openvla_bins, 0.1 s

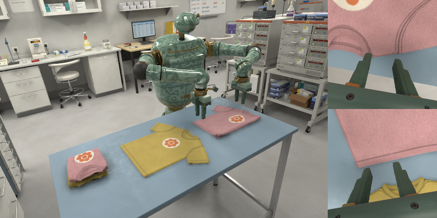R 194 33 1140, 7 90 43, 52 33 -79, 37. L 453 -49 1282, 7 90 43, -52 -33 79, 37. Base. Camera 606, -7 -90 -43

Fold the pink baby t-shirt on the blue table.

128 128 128 128 128 128 85 128 128 128 128 128 128 86 128 128 128
